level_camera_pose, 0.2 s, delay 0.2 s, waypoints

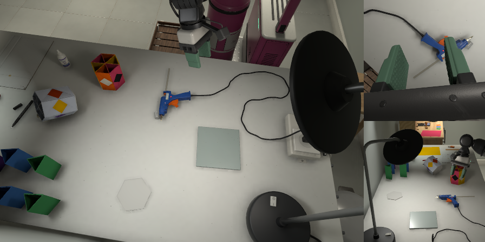R 66 505 481, 24 93 -27, -56 -10 -83, 49. Camera 1485, 2 89 46, 100 -3 0
R516626370524593473444490417049

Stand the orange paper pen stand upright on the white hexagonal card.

R494630378528588461431491428013
